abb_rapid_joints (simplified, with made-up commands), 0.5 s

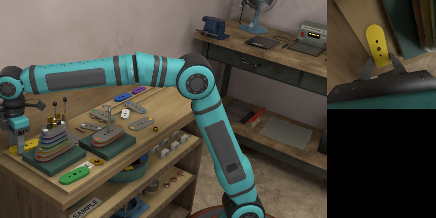R joints -46 22 78 0 80 -37, 626 590 33, 0 0 -100, -99 12 0, 50. Camera -362 1136 772, 53 -71 -47, -76 -64 10
MoveAbsJ [-46.3,22.1,78.0,-0.2,79.7,-36.7], v10, fine, tool0;
g_MoveTo 50.3;

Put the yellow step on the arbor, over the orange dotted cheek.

MoveAbsJ [-46.3,22.2,78.5,-0.2,79.2,-36.6], v20, fine, tool0;
g_MoveTo 33.3;
